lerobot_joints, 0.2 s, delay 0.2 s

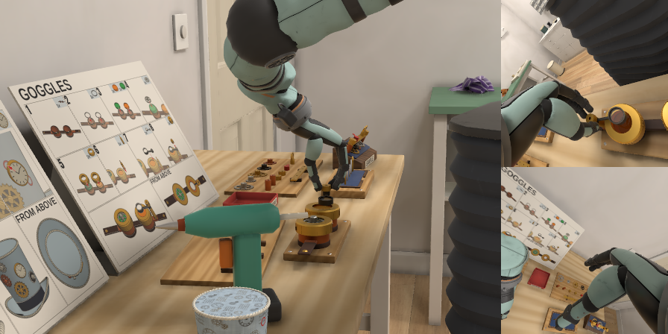R joints 123 43 -92 116 -124 89 -104, 405 1 406, 0 0 -100, 100 0 0, 81, tips 13 -10 103, 18 89 104, 3 90 105. L joints 57 38 -74 87 123 -73 -56, 375 66 78, 0 1 -100, 54 84 1, 15, tips 13 -25 104, 20 -54 105, 5 -53 105. Torso joints 363. Camera -214 1082 374, 57 -79 -22, -81 -58 -3
{"right_j1.pos": 123.0, "right_j2.pos": 43.2, "right_j3.pos": -92.2, "right_j4.pos": 116.5, "right_j5.pos": -124.3, "right_j6.pos": 88.8, "right_j7.pos": -104.4, "right_grip.pos": 100, "right_thumb_x.pos": 12.6, "right_thumb_y.pos": -10.3, "right_thumb_z.pos": 103.3, "right_index_x.pos": 17.8, "right_index_y.pos": 89.0, "right_index_z.pos": 104.3, "right_middle_x.pos": 3.4, "right_middle_y.pos": 89.6, "right_middle_z.pos": 105.3, "left_j1.pos": 56.9, "left_j2.pos": 38.4, "left_j3.pos": -74.4, "left_j4.pos": 87.1, "left_j5.pos": 123.1, "left_j6.pos": -72.6, "left_j7.pos": -56.0, "left_grip.pos": 19, "left_thumb_x.pos": 13.2, "left_thumb_y.pos": -25.5, "left_thumb_z.pos": 104.5, "left_index_x.pos": 19.6, "left_index_y.pos": -53.6, "left_index_z.pos": 105.1, "left_middle_x.pos": 4.9, "left_middle_y.pos": -53.5, "left_middle_z.pos": 105.0, "t1.pos": 362.7}

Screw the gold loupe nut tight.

{"right_j1.pos": 123.0, "right_j2.pos": 43.2, "right_j3.pos": -92.3, "right_j4.pos": 116.4, "right_j5.pos": -124.3, "right_j6.pos": 88.8, "right_j7.pos": -104.5, "right_grip.pos": 100, "right_thumb_x.pos": 12.6, "right_thumb_y.pos": -10.3, "right_thumb_z.pos": 103.3, "right_index_x.pos": 17.8, "right_index_y.pos": 89.0, "right_index_z.pos": 104.3, "right_middle_x.pos": 3.4, "right_middle_y.pos": 89.6, "right_middle_z.pos": 105.3, "left_j1.pos": 49.9, "left_j2.pos": 47.7, "left_j3.pos": -75.2, "left_j4.pos": 107.4, "left_j5.pos": 72.6, "left_j6.pos": -46.2, "left_j7.pos": 10.1, "left_grip.pos": 19, "left_thumb_x.pos": 13.4, "left_thumb_y.pos": -26.0, "left_thumb_z.pos": 104.4, "left_index_x.pos": 19.6, "left_index_y.pos": -53.6, "left_index_z.pos": 105.0, "left_middle_x.pos": 4.9, "left_middle_y.pos": -53.2, "left_middle_z.pos": 105.0, "t1.pos": 362.7}
